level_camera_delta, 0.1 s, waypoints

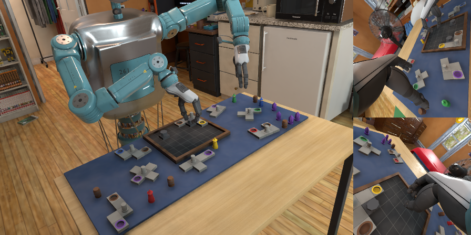R 0 474 861, 2 100 -2, 79 -3 -62, 21, tips 15 29 124, 24 65 126, 7 65 125. L 216 424 1057, 0 100 0, 3 0 100, 96, tips 15 12 123, 21 -106 124, 4 -106 125. Base. Camera 1341, -5 48 88, 99 11 0

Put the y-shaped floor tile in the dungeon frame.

R497500408501535501501t500500500i500500500m500500500 L500500500501500501500t500500500i500500500m500500500 B500501501
